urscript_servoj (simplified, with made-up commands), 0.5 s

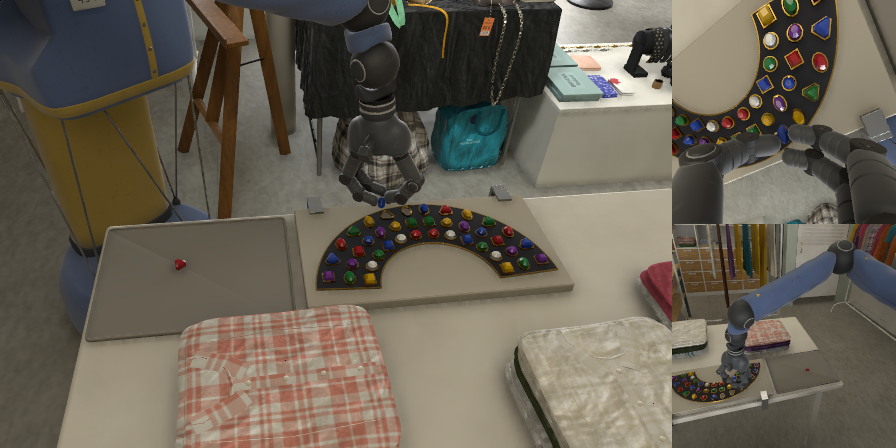R joints 112 6 -116 89 -63 14 -27, 822 131 52, 13 5 -99, -92 -35 -14, 4, tips 0 -15 159, 15 14 161, -15 9 159. Torso joints 521. Base. Camera 1339 -530 725, -52 54 -66, 70 71 3
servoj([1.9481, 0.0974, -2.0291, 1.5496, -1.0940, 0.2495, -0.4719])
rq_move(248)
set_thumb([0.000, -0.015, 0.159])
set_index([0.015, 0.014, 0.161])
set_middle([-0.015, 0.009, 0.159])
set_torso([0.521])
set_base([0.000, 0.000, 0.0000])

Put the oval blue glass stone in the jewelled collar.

servoj([1.9180, 0.0059, -2.0570, 1.4339, -1.0266, 0.2899, -0.7359])
rq_move(255)
set_thumb([0.000, -0.012, 0.157])
set_index([0.015, 0.010, 0.158])
set_middle([-0.015, 0.008, 0.159])
set_base([0.000, 0.000, 0.0002])
